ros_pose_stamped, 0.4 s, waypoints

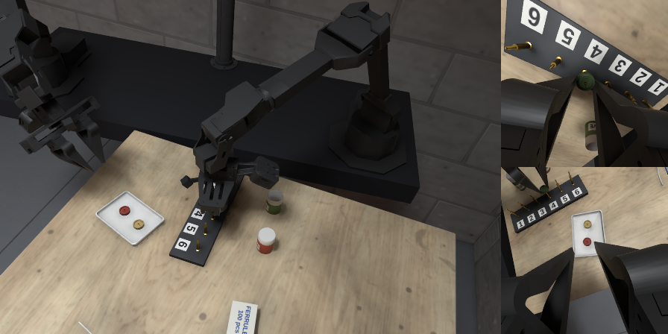R 442 -84 126, 17 59 -79, 95 -30 -2, 27. L 422 152 47, -2 0 -100, -99 -14 2, 21. Camera 900 281 680, -69 -10 -72, -22 97 8
right_pose: {position: {x: 0.4416, y: -0.0835, z: 0.1264}, orientation: {x: -0.765, y: -0.557, z: -0.254, w: 0.201}}
right_gripper: {position: 0.0268}
left_pose: {position: {x: 0.4221, y: 0.1518, z: 0.0474}, orientation: {x: 0.754, y: -0.657, z: -0.005, w: 0.007}}
left_gripper: {position: 0.0213}

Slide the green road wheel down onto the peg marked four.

right_pose: {position: {x: 0.4423, y: -0.0826, z: 0.1263}, orientation: {x: -0.764, y: -0.558, z: -0.257, w: 0.199}}
left_pose: {position: {x: 0.4221, y: 0.1519, z: 0.0442}, orientation: {x: 0.754, y: -0.657, z: -0.005, w: 0.007}}
left_gripper: {position: 0.0364}
